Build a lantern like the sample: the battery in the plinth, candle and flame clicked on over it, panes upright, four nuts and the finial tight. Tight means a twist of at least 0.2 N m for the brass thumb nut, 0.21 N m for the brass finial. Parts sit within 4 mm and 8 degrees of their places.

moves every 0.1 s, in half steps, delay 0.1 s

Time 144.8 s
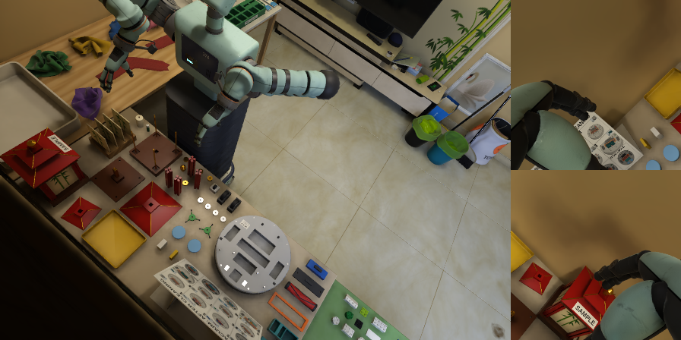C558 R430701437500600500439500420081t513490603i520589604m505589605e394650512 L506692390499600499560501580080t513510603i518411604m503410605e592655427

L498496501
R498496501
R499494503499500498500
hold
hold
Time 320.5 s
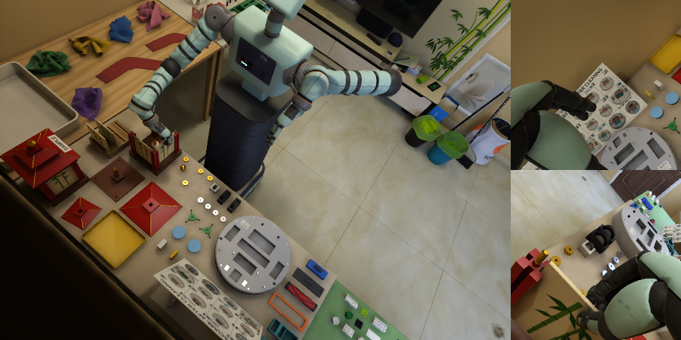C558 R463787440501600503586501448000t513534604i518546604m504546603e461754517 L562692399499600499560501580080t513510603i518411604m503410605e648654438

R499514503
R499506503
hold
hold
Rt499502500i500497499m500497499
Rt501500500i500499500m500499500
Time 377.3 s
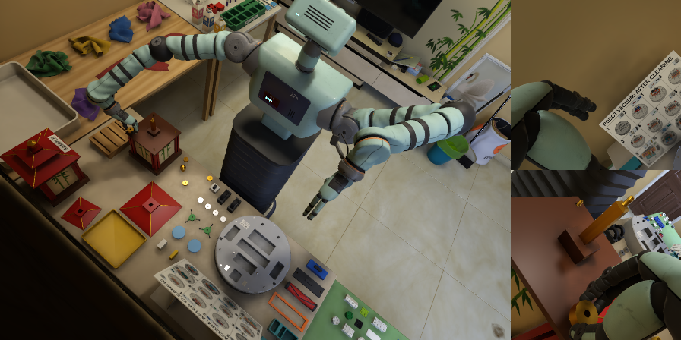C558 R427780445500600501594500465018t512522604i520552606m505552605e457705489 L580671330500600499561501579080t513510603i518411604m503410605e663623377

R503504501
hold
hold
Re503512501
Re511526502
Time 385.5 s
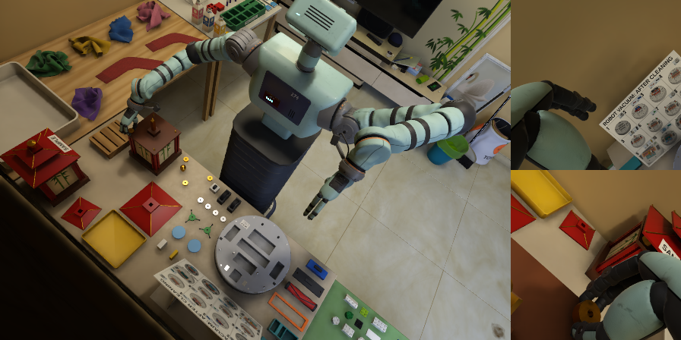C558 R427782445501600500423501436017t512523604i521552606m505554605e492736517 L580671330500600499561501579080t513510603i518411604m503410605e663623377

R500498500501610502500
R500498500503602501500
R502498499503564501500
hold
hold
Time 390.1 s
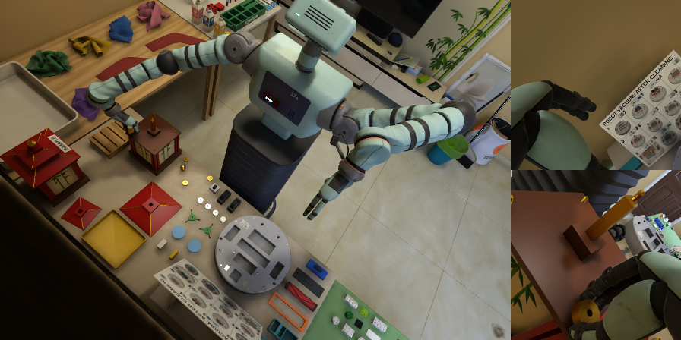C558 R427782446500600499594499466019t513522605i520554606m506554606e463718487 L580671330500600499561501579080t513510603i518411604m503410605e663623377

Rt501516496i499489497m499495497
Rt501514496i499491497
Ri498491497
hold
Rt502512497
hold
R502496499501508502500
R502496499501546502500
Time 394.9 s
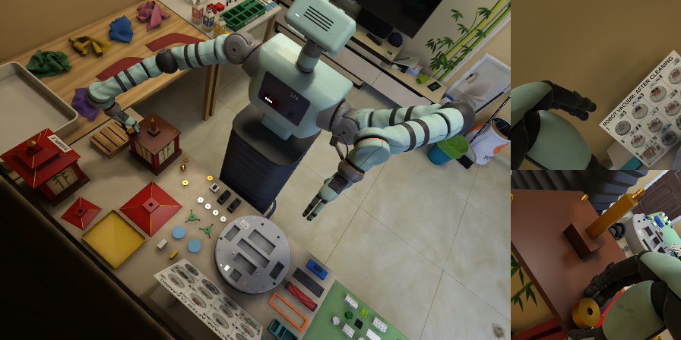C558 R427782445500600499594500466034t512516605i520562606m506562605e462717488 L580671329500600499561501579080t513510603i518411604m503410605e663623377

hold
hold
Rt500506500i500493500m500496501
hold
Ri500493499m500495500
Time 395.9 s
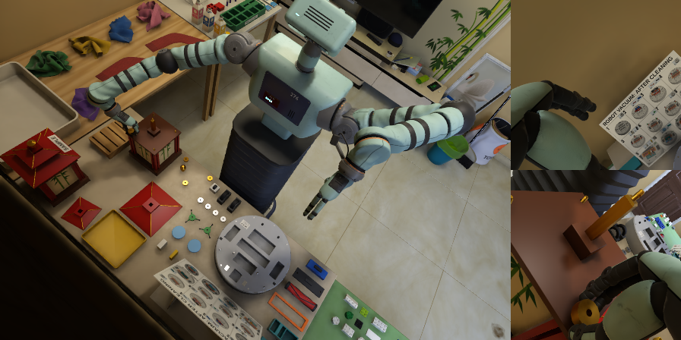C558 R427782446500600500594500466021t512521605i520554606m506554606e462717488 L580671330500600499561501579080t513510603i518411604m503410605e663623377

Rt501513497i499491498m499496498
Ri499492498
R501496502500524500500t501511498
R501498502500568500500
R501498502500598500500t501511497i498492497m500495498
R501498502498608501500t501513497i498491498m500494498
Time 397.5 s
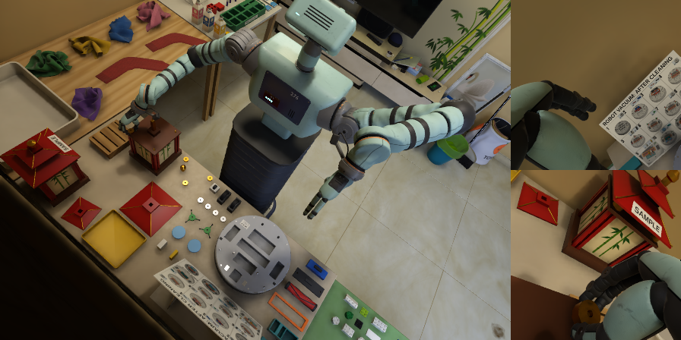C558 R427782446501600498405500470017t512523604i521552606m506554605e491737514 L580671330500600499561501579080t513510603i518411604m503410605e663623377

R501498502503590501500
R503498501503546501500
hold
R502498503503502501500
hold
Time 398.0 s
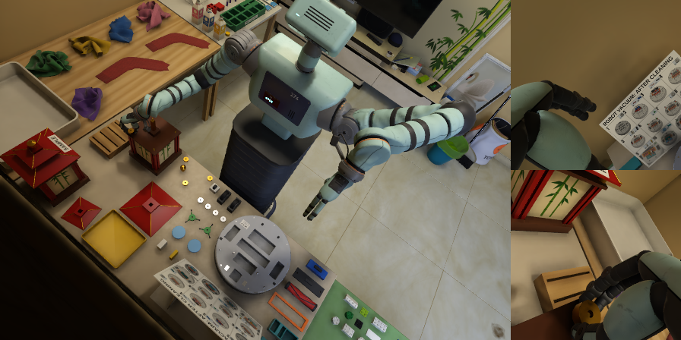C558 R427782446500600499401500511017t512523604i521552605m506554605e497746502 L580671330500600499561501579080t513510603i518411604m503410605e663623377

hold
R501498502500496500500t501508498i499495499m500496499
R501498502500494500500t500501500i500499500m500499500
R501498502500494500500t500499500i500501500m500501500
R501498502500486500500t500499500i500501500m500502500
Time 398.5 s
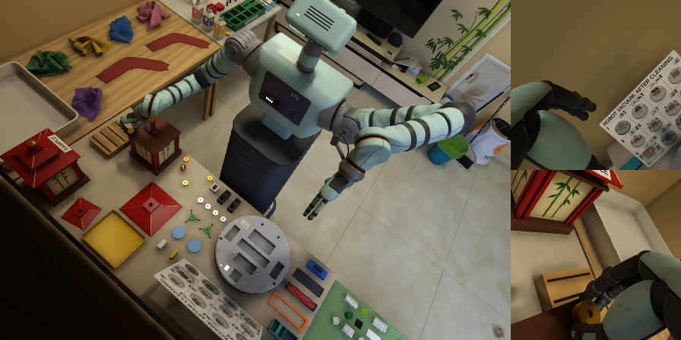C558 R427782446500600499400500507020t512521605i521553606m506555605e497745503 L580671330500600499561501579080t513510603i518411604m503410605e663623377

R501498502500450500500t500498500i500502500m500502500
R500498500500412500500t500498500i500502500m500503500
R501498502500396500500t500493500i499509499m500506500
R502496503497394499500t500495500
R501496502497394499500t500498500i499506500
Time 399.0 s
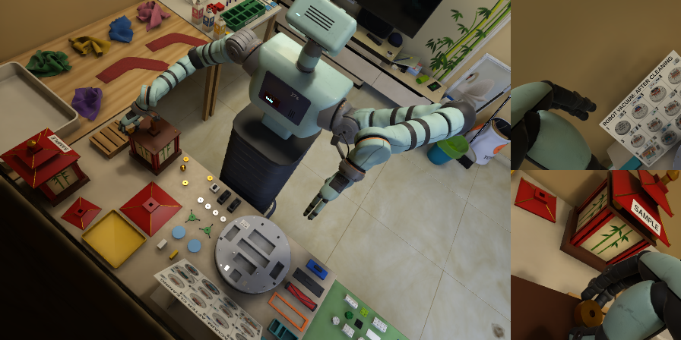C558 R428783446500600501423501436032t512516605i520561605m506560605e485727521 L580671330500600499561501579080t513510603i518411604m503410605e663623377

R501496502499394498500i500502500e434412511
R497494502499396498500t500501500
R494494499497396499500i500499500
R498494497497394499500
R501494497497392499500
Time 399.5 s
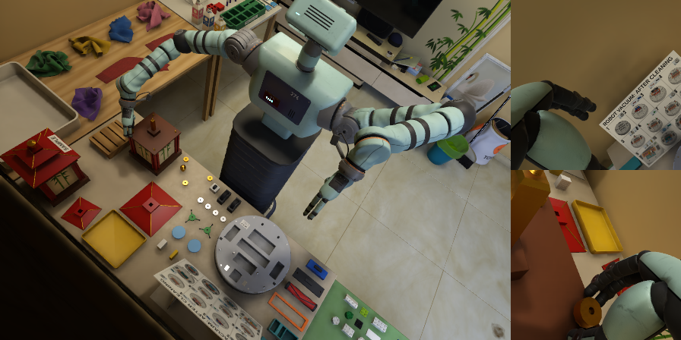C558 R427783446500600501513501401033t513516605i520562605m506562605e472717515 L580671330500600499561501579080t513510603i518411604m503410605e663623377

R502494499497392499500
R502494499499394498500
R503494498500394500500
R502494496501402502500
R501494497503438501500
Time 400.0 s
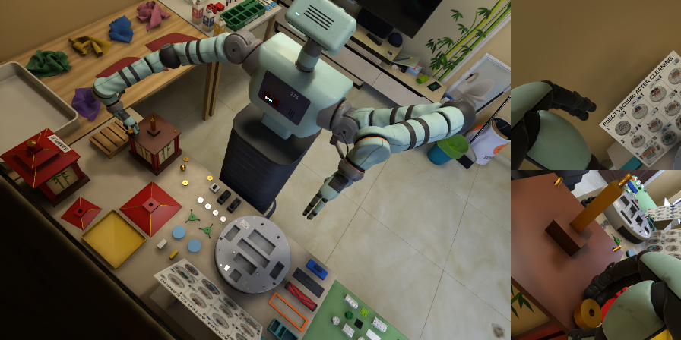C558 R427782446500600498590500457033t513517605i520562605m506562605e463717491 L580671330500600499561501579080t513510603i518411604m503410605e663623377

R502494499
hold
hold
hold
hold
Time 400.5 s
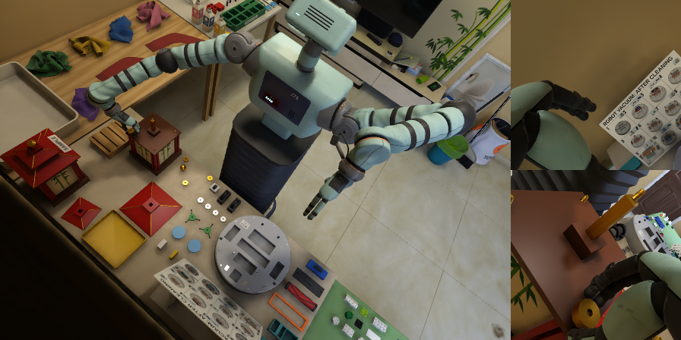C558 R427782446500600500594500466033t513517605i520562605m506562605e462716488 L580671330500600499561501579080t513510603i518411604m503410605e663623377

Rt500505500i500495500m500495500
hold
Rt500505500i500494500m500495500
Rt500505500i500494500m500495500
Rt500504500i500494500m500495500
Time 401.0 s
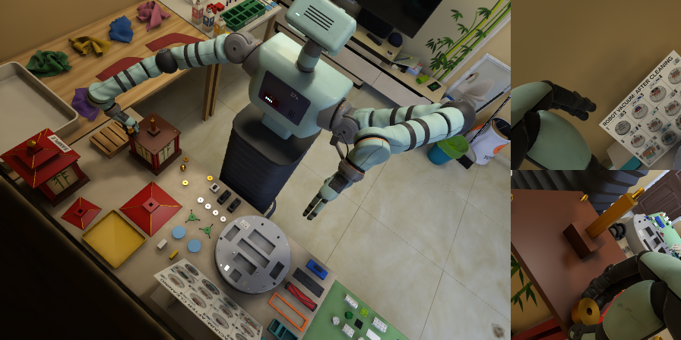C558 R427782445500600500594500465021t513522605i520556606m506556605e462716487 L580671330500600499561501579080t513510603i518411604m503410605e663623377

Rt500499500i500499500m500495500
Rt500503499i499497499m500499499
Rt501509498i499494498m500497498
Rt501514496i499492497m499495497
Rt501512497i499493498
R501498502500524500500
R503498501500568500500i499492498
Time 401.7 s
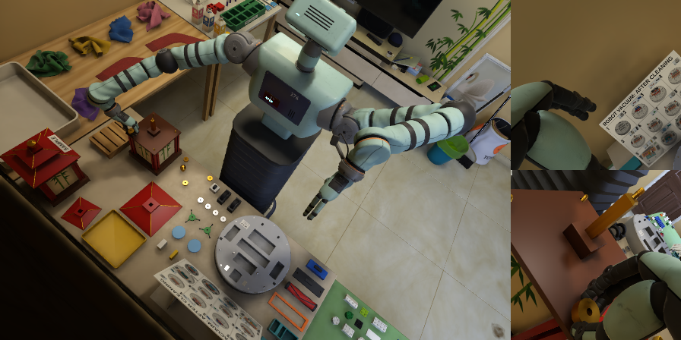C558 R427782445500600500593500463017t512524604i520555605m505553604e462716489 L580671330500600499561501579080t513510603i518411604m503410605e663623377

R502498503500598500500t502512497
R502498503498606501500t503513496
R502498503497608499500i498492498
R501498502497608499500
R501498502500608500500
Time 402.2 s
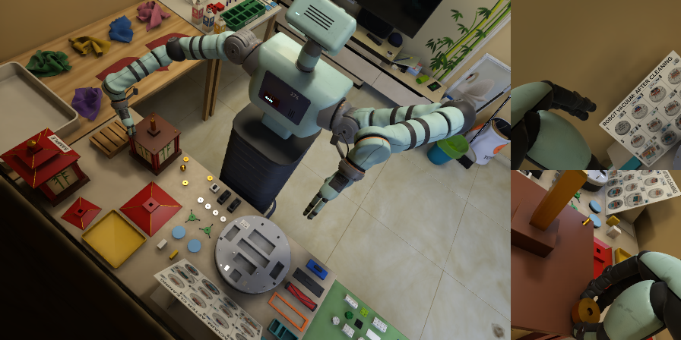C558 R427782446500600501526501403017t511524604i520554606m505553604e471717514 L580671330500600499561501579080t513510603i518411604m503410605e663623377

R503498501500606500500e524476560
R506500498498602501500e536512538
R505500497497600499500e554556518
R503498498498604501500
R502498499499608503500
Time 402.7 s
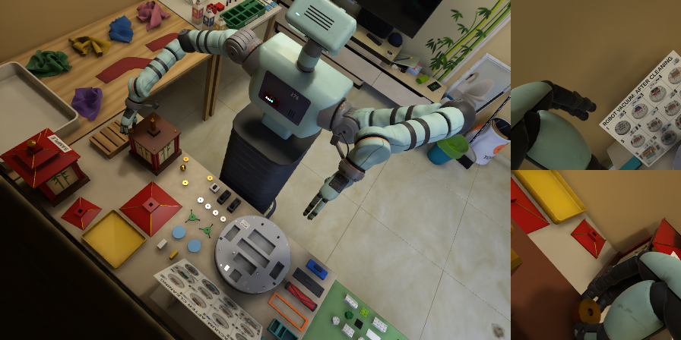C558 R427782446502600500433501426017t510524604i520554606m505553604e483724522 L580671330500600499561501579080t513510603i518411604m503410605e663623377

R502498499499610503500
R501498497501610502500
R501498497503592501500
R501498497503550501500
hold
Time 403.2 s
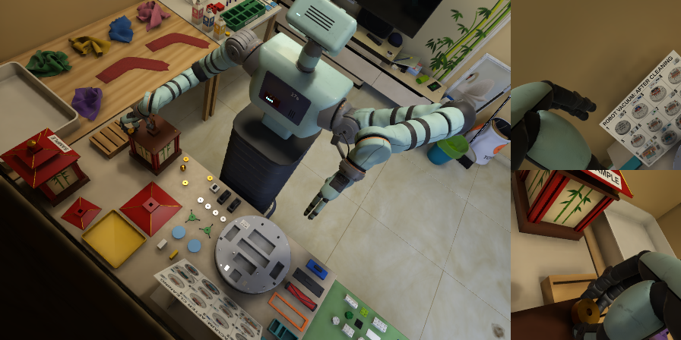C558 R427782446501600499400501508017t511524604i520554606m505553604e495744504 L580671330500600499561501579080t513510603i518411604m503410605e663623377

R502498499501502502500t505513496m501496499
hold
hold
R501498497500496500500t503508498i499495498m500498499
R501498497500494500500t500501500i500499500m499500500
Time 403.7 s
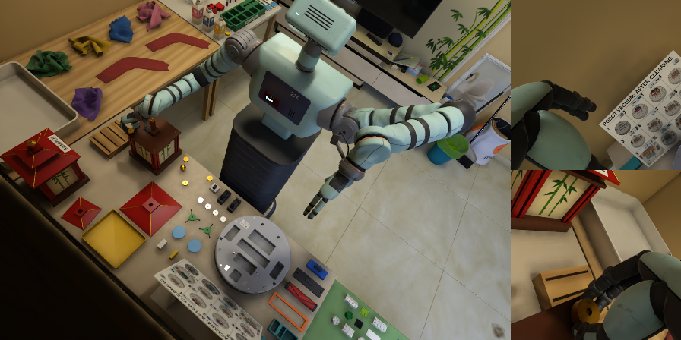C558 R427782446500600499401500511017t511524604i520554606m506553605e495744504 L580671330500600499561501579080t513510603i518411604m503410605e663623377

R501498497500492500500t500499500i500501500m499501500
R499498498500484500500t500499500i500501500m500502500
R500498500500450500500t500498500i500502500m500502500
R500498500500414500500t500498500i500503500m500503500
R501498502500398500500t501494500i500507500m500507500
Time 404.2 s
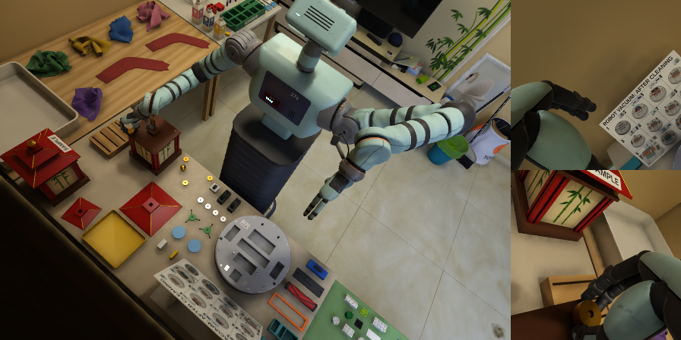C558 R427782446500600500401500490022t511521604i520556606m505555605e493740510 L580671330500600499561501579080t513510603i518411604m503410605e663623377

R502496503499394498500
R503496501499396498500t502496500
R501496502497402499500t501499500e438412511
R497496502499404498500
R495494503500402500500
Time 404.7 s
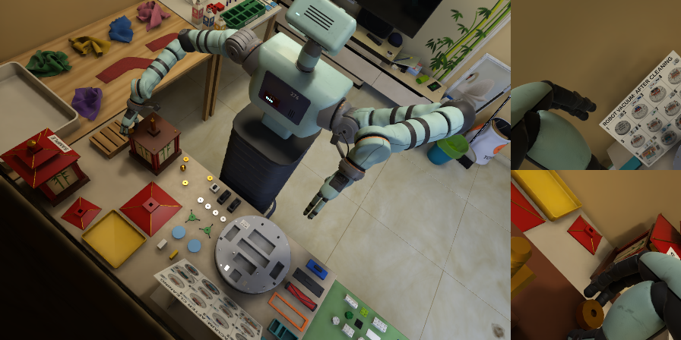C558 R428783446500600501460501408034t513516604i520563606m505562605e474713522 L580671330500600499561501579080t513510603i518411604m503410605e663623377

R497494499497398499500
R501496497496394498500i500497499
R504496500497394499500i500494499
R504496500500394500500
R503496501503394501500i500499500
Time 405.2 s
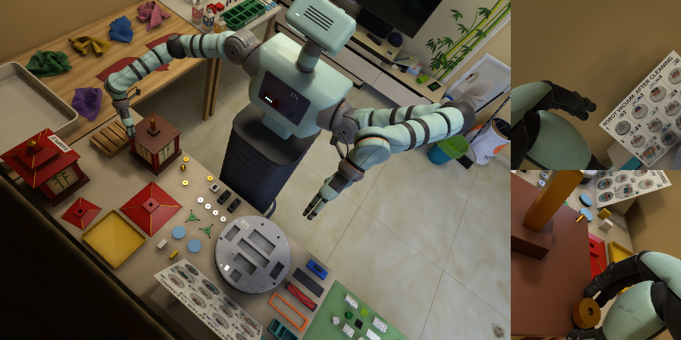C558 R427783446500600499555499417033t512516604i520562605m505562605e466717503 L580671330500600499561501579080t513510603i518411604m503410605e663623377

R502494499503396501500i500501500
R502494499503426501500
R500494500503470501500
hold
hold
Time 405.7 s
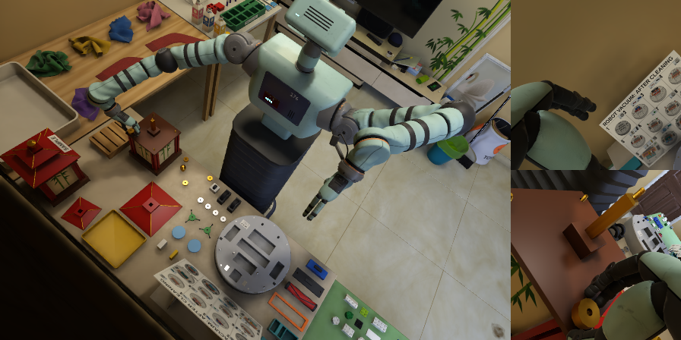C558 R427782445501600499594499466034t512516604i520562605m505562605e461716488 L580671329500600499561501579080t513510603i518411604m503410605e663623377

R502498503
hold
Rt500503500i500497500m501497500
Rt500504500i500496500m501496500
Rt500504500i500496500m500496500
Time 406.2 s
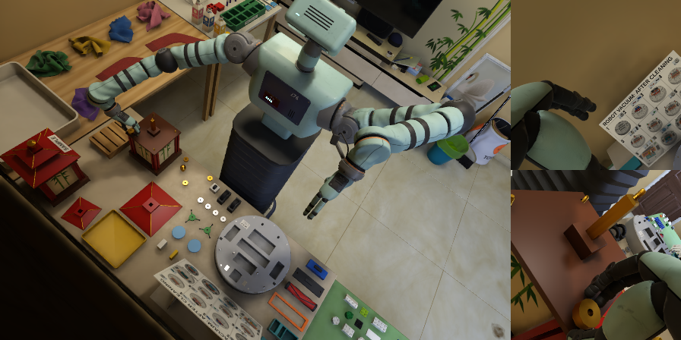C558 R427782446500600499594499466033t512516604i520562605m505562605e461716487 L580671330500600499561501579080t513510603i518411604m503410605e663623377

Rt500504500i500496500m500496500
Rt500503500i500496500m500496500
Rt500503500i500496500m500496500
Rt500504500i500496500m500496500
Rt500499500i501500500m500501500
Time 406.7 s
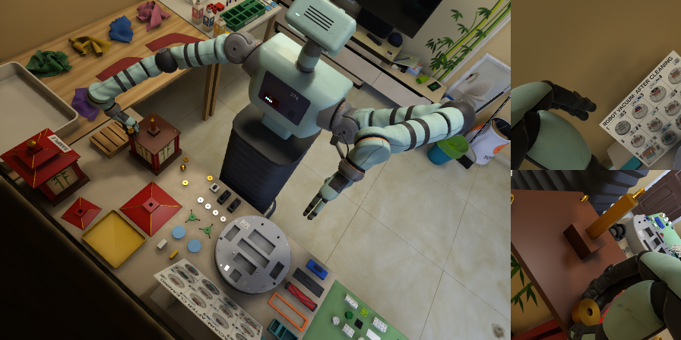C558 R427782446500600500594500466021t513522604i520555605m505555605e461716487 L580671330500600499561501579080t513510603i518411604m503410605e663623377

Rt501504499i500498499m500498499
Rt501510497i499496498m500496498
Rt501513497i499494499m500494498
Ri499494499
Rm499494498
Rt501512497i499493498
R503496501500512500500
R503498501500554500500m500494498
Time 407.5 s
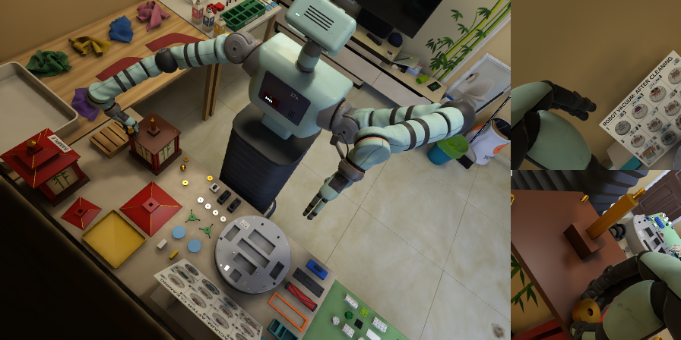C558 R427782446500600500593500464018t513523604i520554605m505554605e462716489 L580671330500600499561501579080t513510603i518411604m503410605e663623377

R503498501500592500500
R501498502500606500500
R501498502498608501500
R501498502498608501500
R501498502500606500500
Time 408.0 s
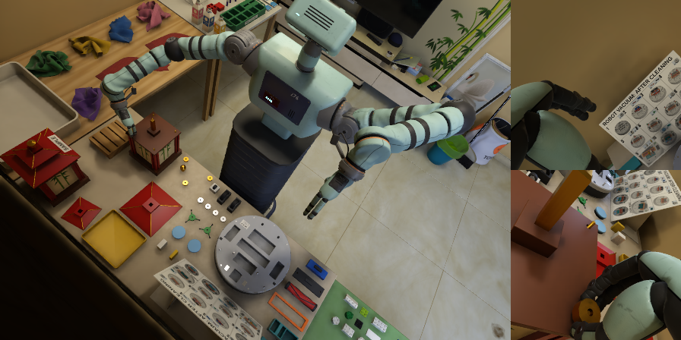C558 R427782446500600501531501405018t513524604i520554605m505554605e470716514 L580671330500600499561501579080t513510603i518411604m503410605e663623377

R499498503500602500500
R501500502498596501500e521484544
R505500497497594499500e549546525
R503500498497600499500e572594501
R498498501499606503500
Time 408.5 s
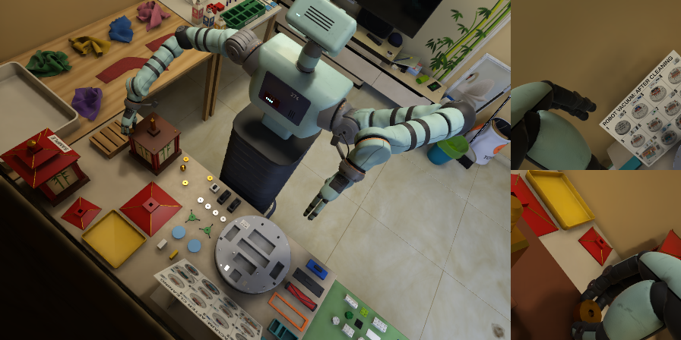C558 R428783445502600500441501419017t511524604i520552605m505555605e481722523 L580671330500600499561501579080t513510603i518411604m503410605e663623377

R498498501502610503500
R500498500501610502500
R500498500501606502500
R500498500503572501500
R501498502504528502500
